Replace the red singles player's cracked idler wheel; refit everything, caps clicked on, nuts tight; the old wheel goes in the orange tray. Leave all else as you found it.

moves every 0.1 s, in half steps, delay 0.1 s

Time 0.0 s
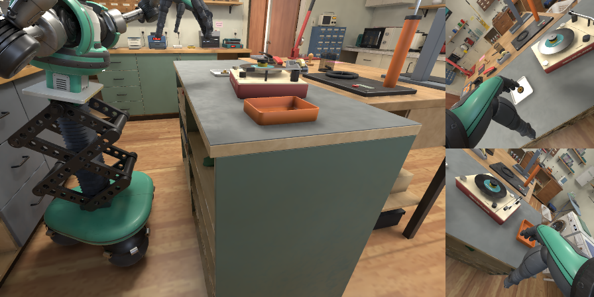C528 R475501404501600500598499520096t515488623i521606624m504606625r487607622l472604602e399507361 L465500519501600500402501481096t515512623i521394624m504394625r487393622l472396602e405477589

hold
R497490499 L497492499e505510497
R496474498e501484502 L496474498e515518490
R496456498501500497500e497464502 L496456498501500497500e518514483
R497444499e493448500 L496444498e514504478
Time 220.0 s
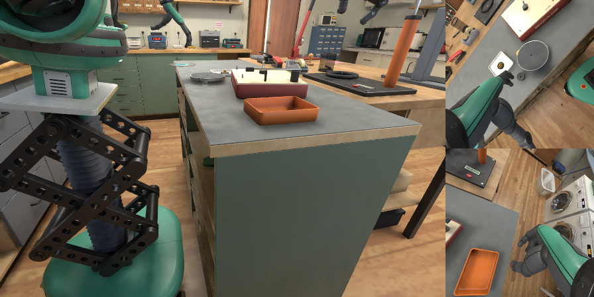C528 R566490383466594502594534494022t515521625i515572626m507544574r490540566l479539559e495457331 L442509526463593500407463498096t515536606i521371607m504387623r487369604l469375584e356471515

hold
Lm500503501
hold
hold
R494508495499494496500 L502502499499494503500
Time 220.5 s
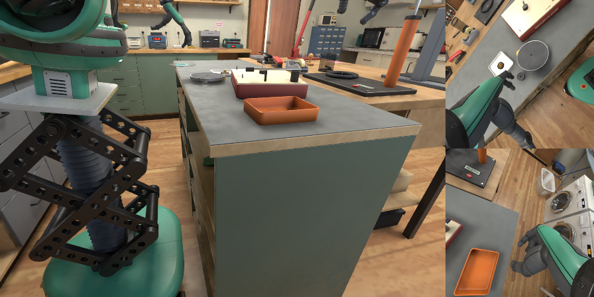C528 R566490383466594502594534494022t515521625i515572626m507544574r490540566l479539559e495457331 L442509526463593500407463498096t515536606i521371607m504394625r487369604l469375584e356471515

R485516489499490488500 L506502498499486506500
R473528482500484483500 L508502497500480510500
R465534478501480477500 L511502495498476511500
R460540474502478474500 L513504494499470513500
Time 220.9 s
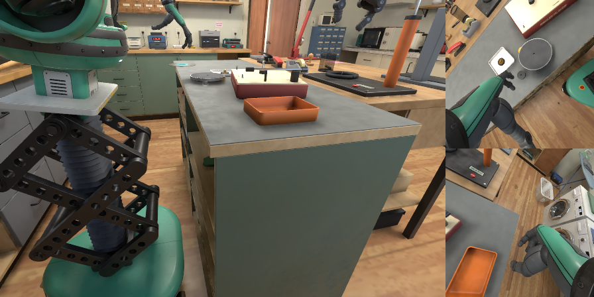C528 R563494380475597499597525502022t515521625i515572626m507544574r490540566l479539559e492459323 L443510525459591495410458488096t515537606i521371607m504394625r487369604l469375583e358470516

R460542474502476472500 L514504495497468514500
R463538477505478475500 L512504497497468514500
R469530483505482479500 L512504497495468513500
R479520487503488486500 L514504495495468513500e531508520
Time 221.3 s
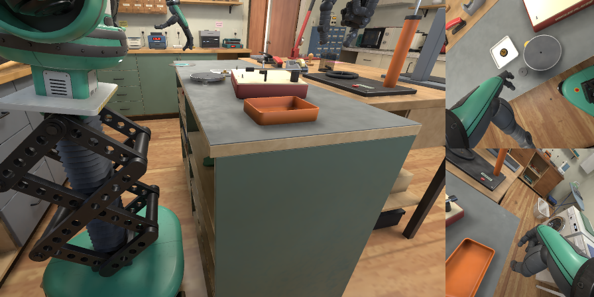C528 R556502375495600499598505518022t515521625i515572626m507544574r490540566l479539559e483466305 L445511524453586483419450469096t515537606i521371607m504394625r487369604l469375583e364469520

R487514492502492492500e480508477 L515504497493468512500e530508519
R493508497 L513506498493468512500e528508517
R497500499 L511504498493468512500
L509504496492472510500
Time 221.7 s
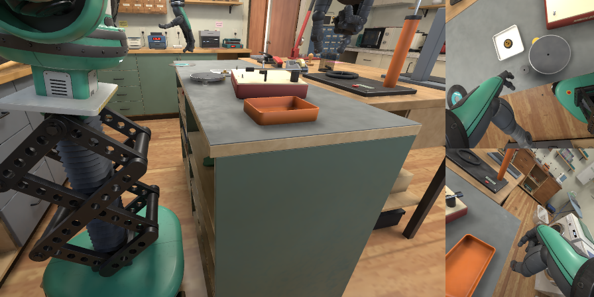C528 R554505374500600500597500523022t515521625i515572626m507544574r490540566l479539559e478468299 L448512522452580465435440453096t515537606i521371607m504394625r487369604l469375583e372470525

L508504497493478507500
L506502498496486505500
L503500498498492504500
hold
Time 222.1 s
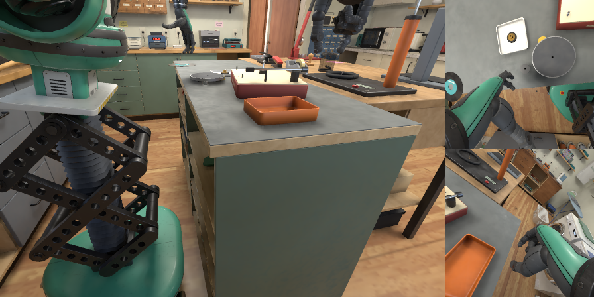C528 R554505374500600500597500523022t515521625i515572626m507544574r490540566l479539559e478468299 L450512522453577457443436448096t515537606i521371607m504394625r487369604l469375583e374471526

hold
hold
B499503502
B494510509
B488519518
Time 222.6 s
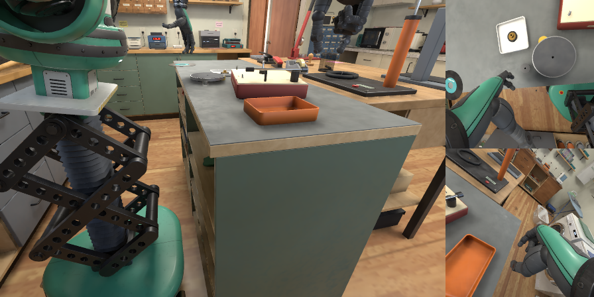C528 R554505375500600500597500523022t515521625i515572626m507544574r490540566l479539559e478468300 L449512522453577456444436447096t515537606i521371607m504394625r487369604l469375583e374471526

B483527526
B479534532
B476537536
B475538537
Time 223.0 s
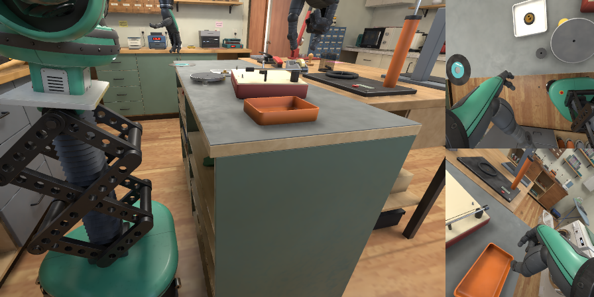C528 R545505397500600500595500531022t515521625i515572626m507544574r490540566l479539559e476468314 L429512535457577453449436443096t515537606i521371607m504394625r487369604l469375583e357471533

B477535534
L501498497 B481531529
B486523522
B491514514
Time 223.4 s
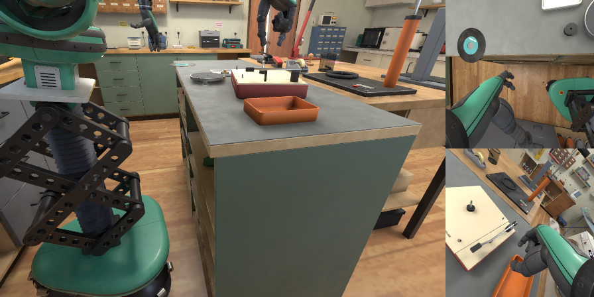C528 R532504422500600500592500539022t515521625i515572626m507544574r490540566l479539559e472468333 L404512549462577448454436439096t515537606i521371607m504394625r487369604l469375583e331471539

hold
hold
hold
hold
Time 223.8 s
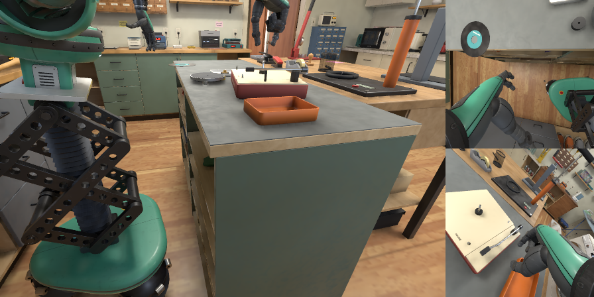C528 R530505425500600500591500541022t515521625i515572626m507544574r490540566l479539559e471468338 L400512550462577448455436438096t515537606i521371607m504394625r487369604l469375583e325471541

hold
hold
hold
hold
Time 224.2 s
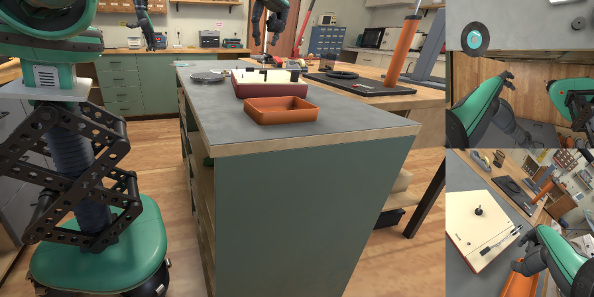C528 R530504426500600500591500541022t515521625i515572626m507544574r490540566l479539559e471468338 L400512551462577448455436438096t515537606i521371607m504394625r487369604l469375583e325471541

L499520496498496501500
L494544495498490501500
L490572492497486502500
L489590488497482502500
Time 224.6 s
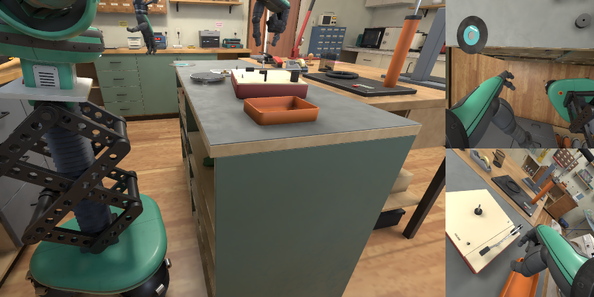C528 R530505425500600500591500541022t515521625i515572626m507544574r490540566l479539559e471468338 L399520549464575445459434436096t515537606i521371607m504394625r487369604l469375583e324470539

L488604486495478503500
L488610486495478503500
L488612486495478503500
L487610485496478501500
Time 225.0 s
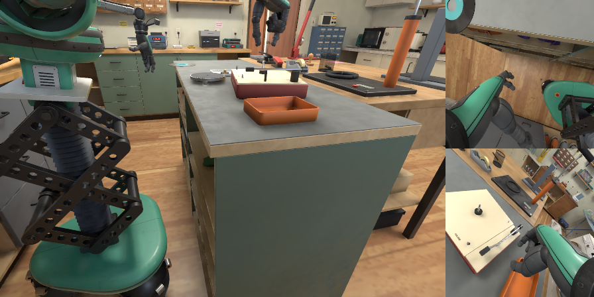C528 R530505425500600500591500541022t515521625i515572626m507544574r490540566l479539559e471468338 L397540547471572438470431434096t515537606i521371607m504394625r487369604l469375583e323469539

L487598487496480501500e505512507
L490580490497482502500
L494556492498488501500
L497534495500492500500
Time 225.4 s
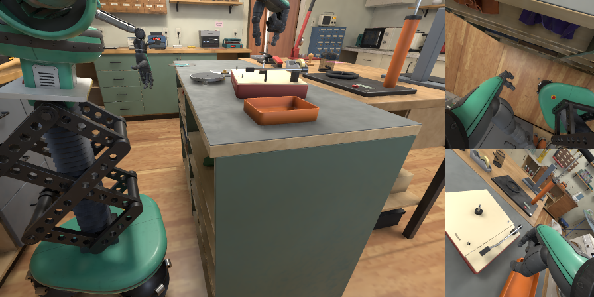C528 R530505425500600500591500541022t515521625i515572626m507544574r490540566l479539559e471468338 L396560543479569431480428434096t515537606i521371607m504394625r487369604l469375583e326471541

L496516498
hold
hold
hold
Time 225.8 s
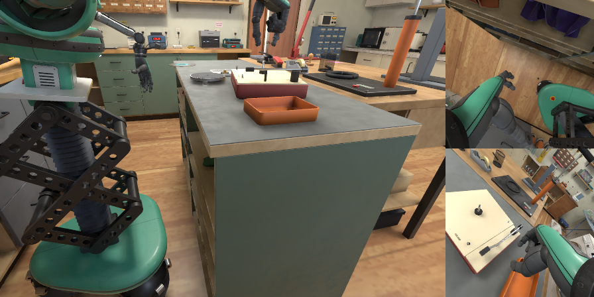C528 R530505425500600500591500541022t515521625i515572626m507544574r490540566l479539559e471468338 L395562543480569431481428433096t515537606i521371607m504394625r487369604l469375583e326471541

R500498500
L502502499
Re503508501 L502508499e507500503
R500498500e503514501 L500514500e508502502
Re503518501 L498520501e510506500
R500496500e506520501 L500522500e509510499
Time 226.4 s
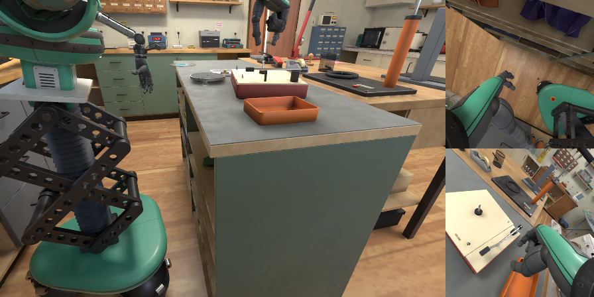C528 R530504425500600500591500541022t515521625i515572626m507544574r490540566l479539559e471469338 L395564543480570431481428433096t515537606i521371607m504394625r487369604l469375583e327471541

Re506524501 L500524500e510512500
Re507526503 L500528500e510516500
Re508528504 L500532500500500500500e512518499
Re511534505 L500538500e513522498
